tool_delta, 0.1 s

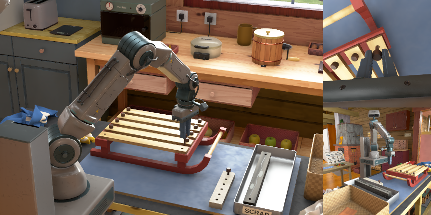R 100 926 1758, 0 100 0, -63 0 -78, 16. Base. Camera 1117, 0 42 91, 100 -1 0

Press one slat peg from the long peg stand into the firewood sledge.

R491500500500500501484 B500500500
